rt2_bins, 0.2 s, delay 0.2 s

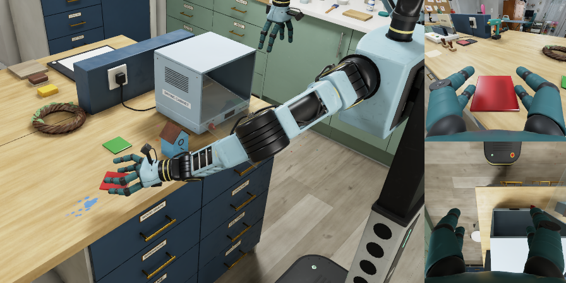R 485 -84 320, -2 0 -100, -1 100 0, 112, tips 19 -66 131, 19 66 131, -19 66 131, -19 -66 131. L 490 626 113, 77 59 -24, 61 -80 0, 68, tips 19 42 131, 19 -42 131, -19 -44 131, -19 43 131. Camera -300 1149 889, 53 -62 -57, -73 -68 5

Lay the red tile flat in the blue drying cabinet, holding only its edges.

0 128 128 142 128 128 128 0 128 128 128 128 128 128 128 128 128 128 128 128 128 128 141 128 128 128 99 128 128 128 128 128 128 128 128 128 128 128 128
